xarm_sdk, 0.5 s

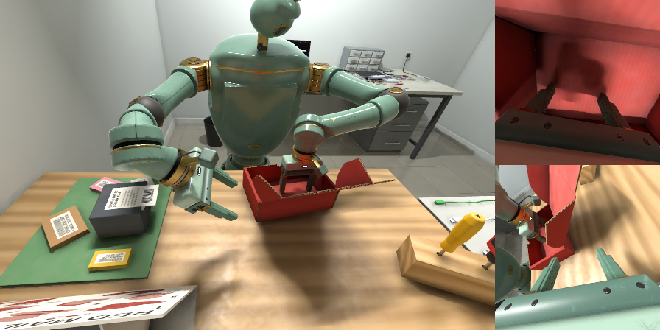R 659 -142 157, -12 71 -69, 96 -8 -25, 70. L 488 80 15, 2 0 -100, 3 -100 0, 80. Base. Camera 1001 -168 498, -80 13 -59, 12 99 5
right.set_servo_cartesian([659.3, -142.4, 156.7, -160.2, -42.6, 71.4])
right.set_gripper_position(540)
left.set_servo_cartesian([487.8, 80.1, 14.8, -180.0, -1.0, 1.8])
left.set_gripper_position(618)
base.move(0.0, 0.0, 0.0)

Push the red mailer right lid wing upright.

right.set_servo_cartesian([662.0, -140.1, 153.7, -159.6, -43.8, 71.5])
left.set_servo_cartesian([487.0, 80.6, 5.5, -179.9, -1.0, 1.5])
left.set_gripper_position(619)
base.move(0.0, -0.1, 0.0)
